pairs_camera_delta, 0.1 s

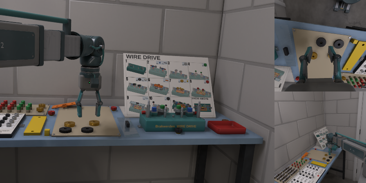R -168 73 975, -6 98 19, -93 1 -36, 50. Base. Camera 331, 6 -98 -19

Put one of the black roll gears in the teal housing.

position x=-4 y=+18 z=+2 rotation rx=-0.2 ry=-0.2 rz=+0.2
